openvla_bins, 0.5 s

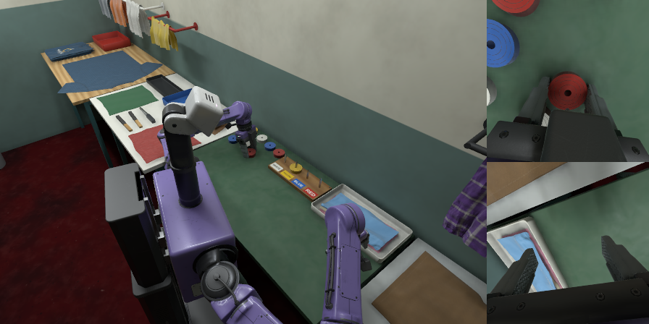R 305 265 885, 30 59 74, -84 54 -9, 93. L 31 -48 1435, 19 84 51, -62 51 -59, 53. Base. Camera 887, -3 -78 -63

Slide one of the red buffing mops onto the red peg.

128 128 128 128 128 128 252 132 106 104 128 128 128 143 128 128 128
